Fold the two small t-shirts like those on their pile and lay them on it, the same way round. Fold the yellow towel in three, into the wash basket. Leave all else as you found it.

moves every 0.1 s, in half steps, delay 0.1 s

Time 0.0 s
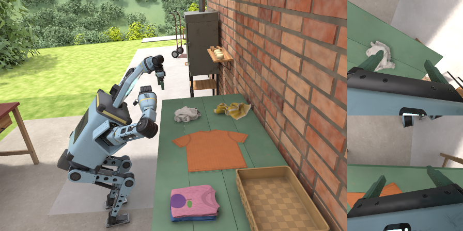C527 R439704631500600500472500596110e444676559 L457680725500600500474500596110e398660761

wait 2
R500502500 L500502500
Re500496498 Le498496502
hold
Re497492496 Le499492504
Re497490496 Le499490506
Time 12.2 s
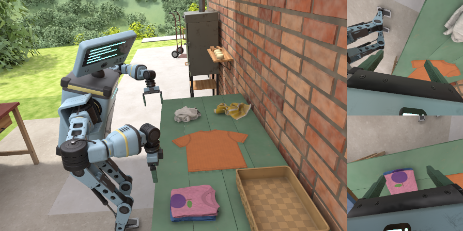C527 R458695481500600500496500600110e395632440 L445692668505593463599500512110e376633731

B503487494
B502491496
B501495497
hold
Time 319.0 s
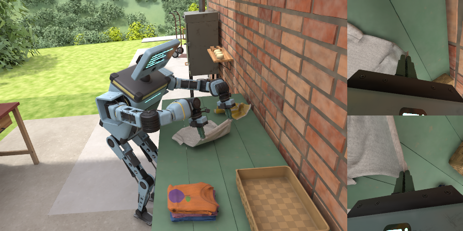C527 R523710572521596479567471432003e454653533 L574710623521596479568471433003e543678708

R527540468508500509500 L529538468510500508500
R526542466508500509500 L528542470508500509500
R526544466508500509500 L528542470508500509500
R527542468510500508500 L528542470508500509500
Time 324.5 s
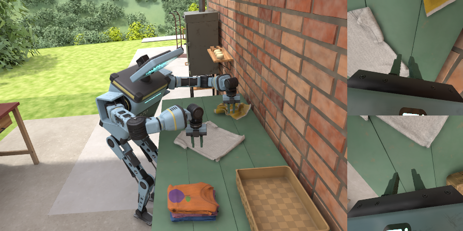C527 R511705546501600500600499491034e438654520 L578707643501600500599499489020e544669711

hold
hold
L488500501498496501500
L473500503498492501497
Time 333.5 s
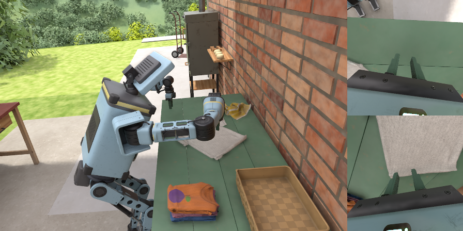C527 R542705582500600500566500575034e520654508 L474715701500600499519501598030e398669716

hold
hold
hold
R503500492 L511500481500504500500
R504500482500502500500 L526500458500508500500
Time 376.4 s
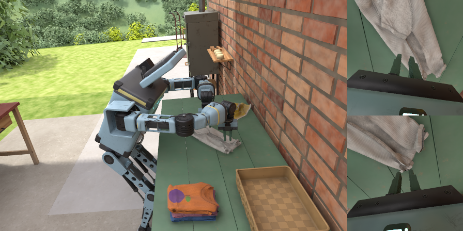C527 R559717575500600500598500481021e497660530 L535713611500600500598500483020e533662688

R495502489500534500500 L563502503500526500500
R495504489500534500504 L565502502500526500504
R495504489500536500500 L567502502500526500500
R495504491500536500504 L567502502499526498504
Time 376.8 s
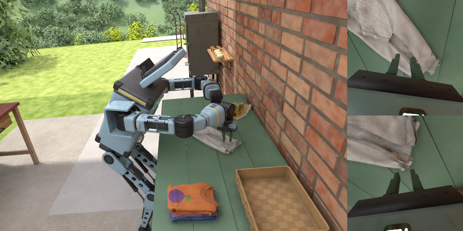C527 R558717573500600500590500456029e496660527 L549714612499600500593501464028e533662688

R496504493500534500500 L565502502499528498500
R496504493500534500504 L563502501500528500504
R498506494500532500500 L560504500500526500500e502492479
R499506498502526501504 L555506495500526500504
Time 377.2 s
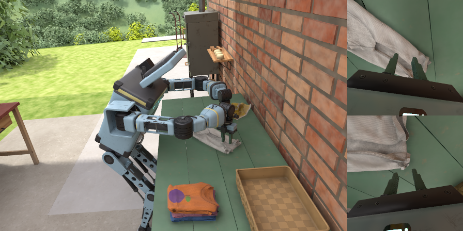C527 R557718571500600500575500434037e495661525 L563714612499600500584501446036e533662684

R501508502502518501500 L552510477502526501500
R501510504503512503503 L548516455503524503503
R501512504503508503500 L541520439503522503500
R501510504503506503500 L537522431502520501500
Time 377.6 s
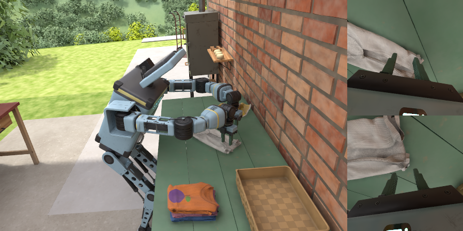C527 R557720571498600502566503425044e495662526 L574717606497600502573503432043e534662673

R502510506502506501500 L531522433502518501500
R502508506502506501500 L525520441502516501500
R501506504 L517516456502510499500
R501502502500500500503 L508508477501504498503
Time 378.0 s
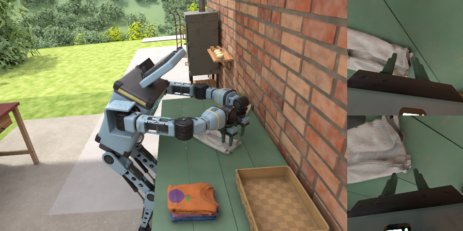C527 R558722572497600504563505422044e496664527 L580722593496600504563506423043e529663648

hold
R500498506500498500500
R499500504
hold
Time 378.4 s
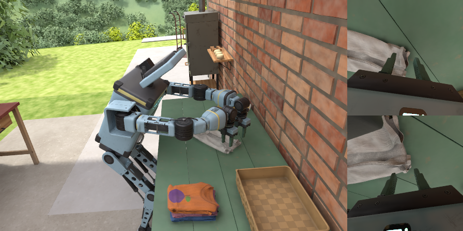C527 R558722572496600505561507421047e496664527 L581722591497600503562504422046e527663643

hold
hold
R499502502499496496500 L494504500501500504500
R500506500503496495500 L494508500
R499510498506496492500 L494512500502498506500
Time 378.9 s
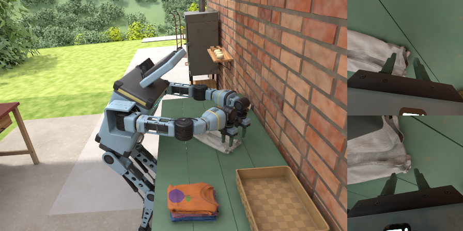C527 R558722572497600505562506422047e495664526 L581722591496600503562505422046e527663643

R499514496508498491500 L492514500502498508500
R499518498506498492500 L492518500502498508500
R500520500505498495500 L496520501502500506500
R500522500503498497500 L498522501
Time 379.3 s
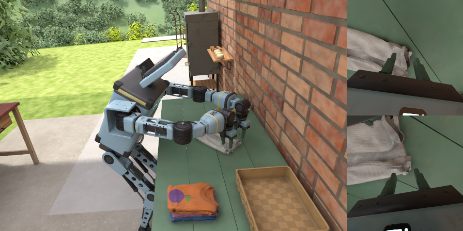C527 R558725572502599511563507423047e493667522 L580725591492600504562508422046e525665639

R501524498 L498524501
R502526499 L498526499
R501528502 L500528500
R500524500 L499524498
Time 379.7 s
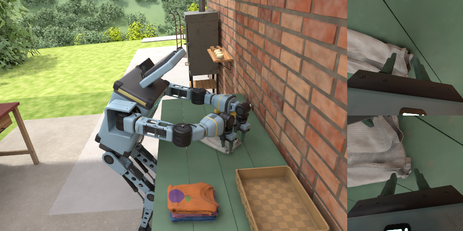C527 R558730572503599512564507423047e493670521 L579730591490599504562509422046e524667635

R500518500 L498516501
L498508501
hold
hold
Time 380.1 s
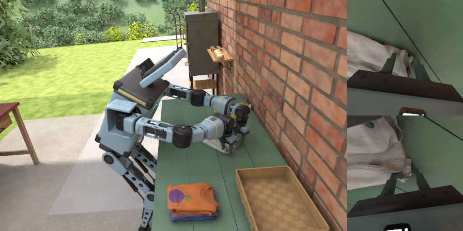C527 R558734572503599512564507424047e493672522 L579734591490599504562509422046e523669634

hold
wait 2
R502504499 L500504500
R502508499 L500506500
R500510500 L500508500
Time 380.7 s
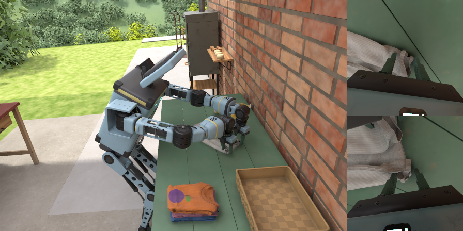C527 R558735572503599512564507424047e493672522 L579735591491599504562509422046e522669634

R500508500 L500508500
R502508501 L498508501
R502508501 L498506501
hold
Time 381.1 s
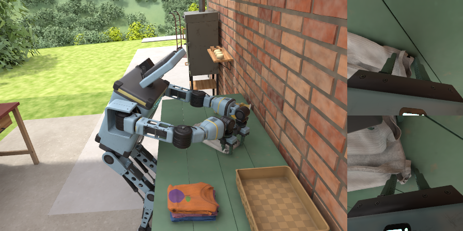C527 R558736572503599512564507423047e493673523 L579736591491599504562509422046e522670633

hold
R500506500
hold
Le476494459
hold
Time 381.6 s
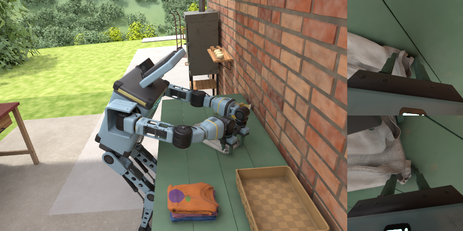C527 R558736572503599512564508424047e493673523 L579737591491599504562509422046e522670634

L499498498500500500500
hold
hold
hold
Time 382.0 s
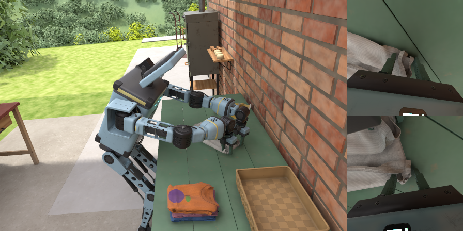C527 R558736572503599513564508423047e493673523 L579737592490599504562510422046e519669629

L501500498
L505502496497500497500e528506540
L506502498495500495500e543512577
L503500503494500493500
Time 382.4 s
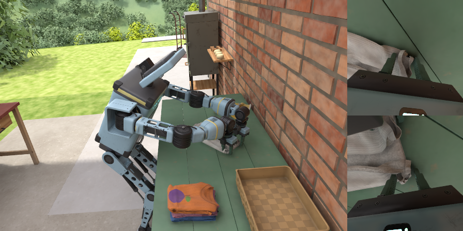C527 R558736572503599513564508423047e493673523 L579737591491600504562508422046e521670633

L500500500494500493500
L499500498
hold
L500500500
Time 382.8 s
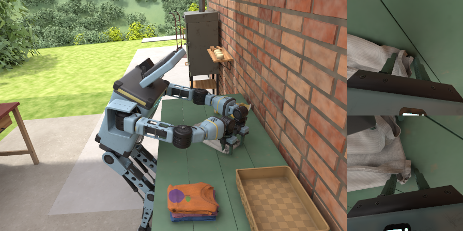C527 R558736572503599512564508424047e493673523 L579737591495600500562503422046e527672645

hold
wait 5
L502504499
R500508500 L500506500
L500508500
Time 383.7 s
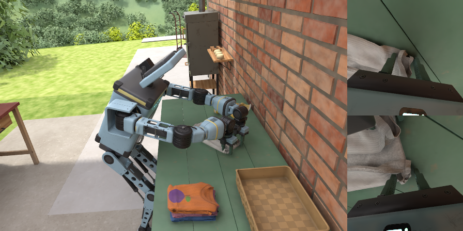C527 R558736572503599512564508423047e493673523 L579737591495600500562503422046e527672645

L500508500
L500510500
hold
R501510502 L500510500
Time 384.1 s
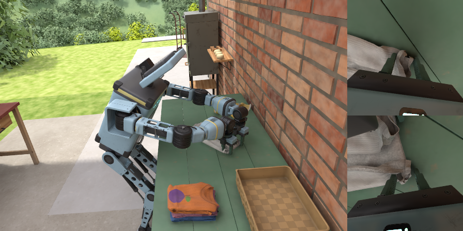C527 R558736572503599513564508423047e493673523 L579738591495600500562503422046e527672644

R501510502500500500495 L500510500500500500495
hold
R499508502500500500490 L501508502498500501493
R497508505 L501508502498500501492
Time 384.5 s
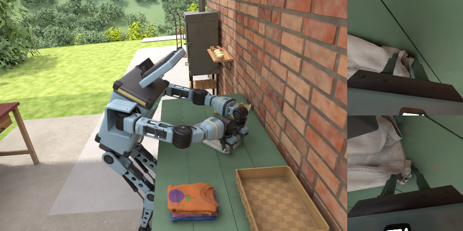C527 R558736572503599513564508423047e493673523 L579738591495600501562504422042e527672644

R497508505498500501486 L501510502498498499492
R497508505 L499508502
R500508500499500498490 L499508502500500500497
R500510500
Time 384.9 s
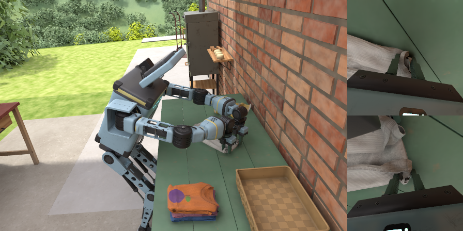C527 R557736573503599512564508423033e493673523 L578737592496600500563502422029e528672647

R500510500498500501497 L501510502500500500495
R498510501498500501500 L499510502
R498510501498500501495 L499508502498500501495
R498508501 L499510504
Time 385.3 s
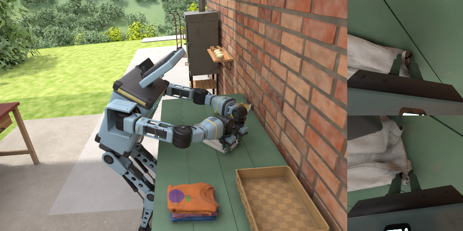C527 R557736574503599513564508423022e493673523 L578737592495600500563503422021e528673648

R498510501500500500494 L501510502500500500495
R497510503 L499510504
R498508501500500500497 L499508502500500500496
R499508502498500501500
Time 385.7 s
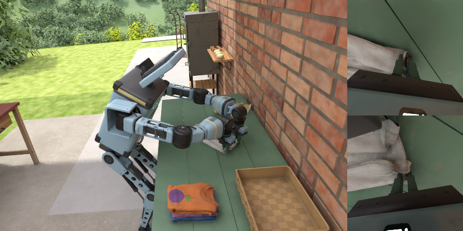C527 R557736574503599513564508423012e493673523 L578737593495600500563503422012e528673649

R499510502498500501496 L499510502500500500497
R497510503 L499510504
R497508503 L499508504
R497508503 L497508505
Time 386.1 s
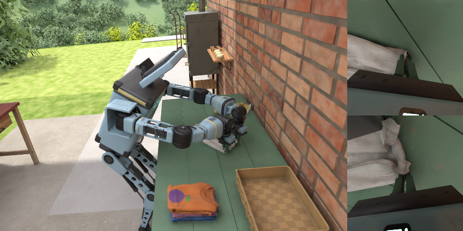C527 R556736575503599512564507423007e493673523 L577737593495600500563503422006e529673650

R495510504 L497510505
hold
hold
R498508501
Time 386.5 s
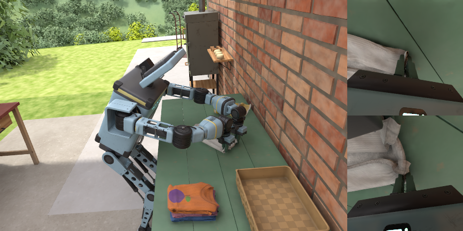C527 R556736575504599512564507423007e493673523 L577737594496600500563503422006e529673651

hold
hold
R499510502
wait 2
R498496501500500500500 L499496502
R496484501498502499500 L499482504498500501500
R497468503495502495500 L499464504
R495458504495502495500 L497454505496500499500
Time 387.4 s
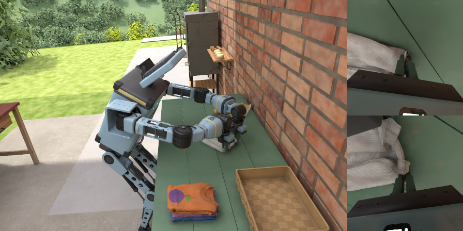C527 R556735575504599511564506423007e493672522 L577736594495600499563502422006e530672653

R495456504495502495500 L495452505496500499500
R494458508493502496500 L494456510496500499500
R491458513493500496500 L493456512495500497500
R486458516495500495500 L488456518495500495500
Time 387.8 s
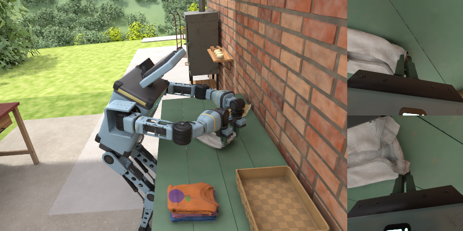C527 R554724577508599506563499422007e493667521 L576725596496600496563499422006e532669659

R485458519495502495500 L485458521495500495500
R483458521495502495500 L481460522495500495500e507482552
R480460526495500495500 L480462524493500496500
R480464526493500496500 L480464524493500498500
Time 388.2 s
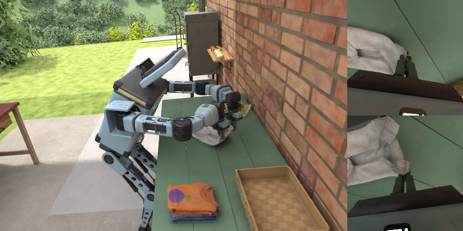C527 R551715581512599502562494422007e494661521 L572715600500600492563493422006e533665670

R480466526493500496500 L480468526495500497500
R479468527493500496500 L479468527495500495500
R477470529495500495500 L477470529492500494500
R476472532495500495500 L477472529492500494500
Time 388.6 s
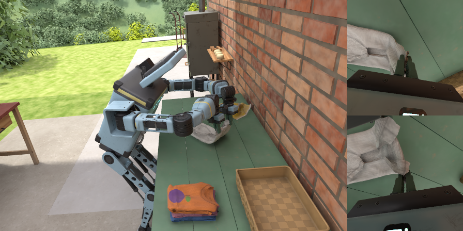C527 R546708587516599497562487422007e495656524 L568708606504599487563487423006e533663681

R480478526495500495500 L480478526
R485486519495500497500 L485486519498500499500
R492494509 L492492509
hold
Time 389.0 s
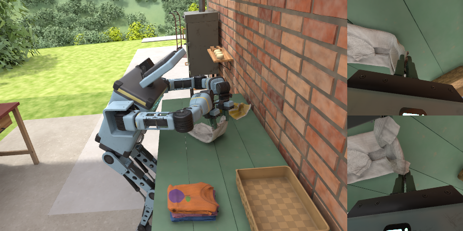C527 R542704592519598493561483423007e496653527 L564704611506598483562483424006e532663690

L500500500
hold
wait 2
B494505500
B483512500
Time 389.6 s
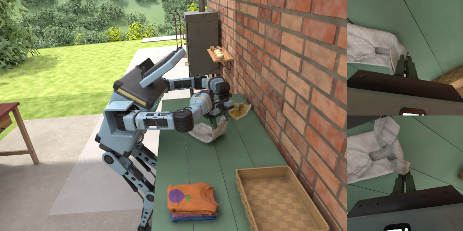C527 R542704592518598493561483423007e496652527 L564704611506598484562483424006e532663691

B472520500
B463526500
B458530500
B458530500
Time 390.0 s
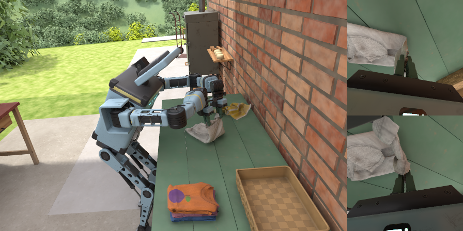C527 R532704604518598493561483423007e488652538 L554704623506598484562483424006e524663701

B461528500
B468523500
B477516500
B489508500
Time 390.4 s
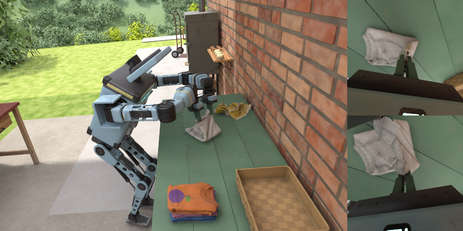C527 R519703620519598493561483423007e475652554 L541703639506598483562483424006e511663717

hold
hold
hold
hold
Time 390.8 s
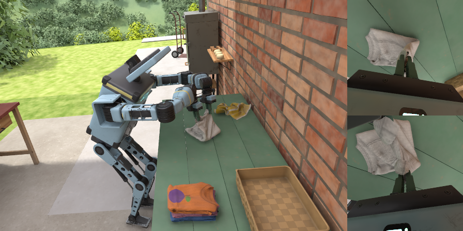C527 R519704620518598493561483423007e472652557 L541704640506598484562483424006e509663720

hold
hold
hold
hold
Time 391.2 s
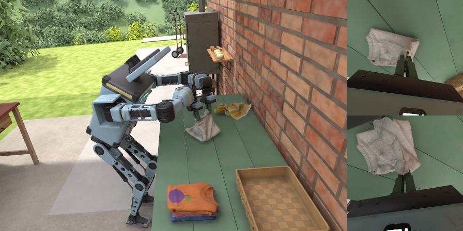C527 R519704621518598493561483423007e473652556 L540704640506598483562483424006e509663720

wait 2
R495506505498500499500 L495506505498500499500
R491512513495500495500 L491512513495500495500
R486520523492500494500 L485520521492500494500
R481524528490502493500 L482526526490500493500
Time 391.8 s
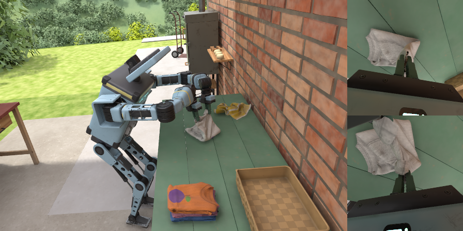C527 R518705622520598492561481423007e473653558 L539705641507598482562481424006e508664723

R481528528489502491500 L480528526489500491500
R481530528489500491500 L480530526489500491500
R482532526489500491500 L482532524489500491500
R482532524489502491500 L484534523489500491500
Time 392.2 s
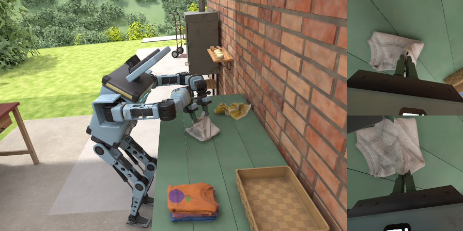C527 R514711628526595484559471425007e475654564 L535711647514596474561471426006e504668734

R484534523488502489500 L484534523487500491500
R484536523487500489500 L484536523487500489500
R485536521487500489500 L487538520487500489500
R488536516487502491500 L488538516487500489500
